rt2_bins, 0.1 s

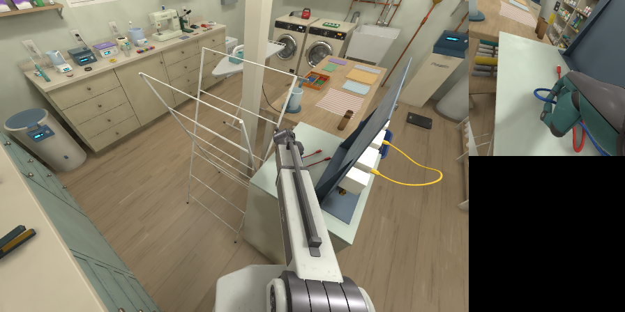R 714 -142 930, 20 5 -98, 23 -97 0, 0, tips 17 42 102, 19 55 103, 7 32 71, -8 28 65, -17 31 56. Base. Head 0 49. Camera 32 171 1682, 66 0 -75, 0 -100 0

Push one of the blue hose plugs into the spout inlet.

0 128 125 133 128 130 130 255 128 128 128 128 128 128 128 128 128 128 128 128 128 128 128 128 128 128 128 128
